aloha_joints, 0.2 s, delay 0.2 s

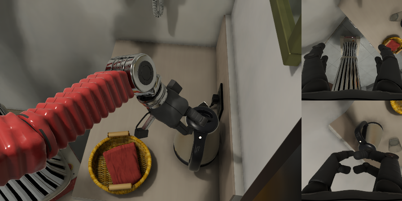R joints 98 89 -114 107 -126 56 111, 472 -598 307, 46 -30 -84, -8 92 -37, 0, tips 0 0 147, 18 11 108, -18 11 108, -18 -11 108. L joints 110 10 -106 89 -70 78 -15, 470 -31 423, 0 0 -100, 0 -100 0, 126, tips 18 74 147, 18 -74 147, -18 -74 147, -18 74 147. Torso joints 599. Camera 181 -841 900, 36 49 -80, 80 -60 0
[1.917, 0.167, -1.852, 1.560, -1.226, 1.364, -0.261, 1.00, 0.018, 0.074, 0.147, 0.018, -0.074, 0.147, -0.018, -0.074, 0.147, -0.018, 0.074, 0.147, 1.710, 1.557, -1.998, 1.859, -2.192, 0.971, 1.945, 0.00, 0.000, 0.000, 0.147, 0.018, 0.011, 0.108, -0.018, 0.011, 0.108, -0.018, -0.011, 0.108, 0.599]

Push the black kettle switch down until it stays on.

done
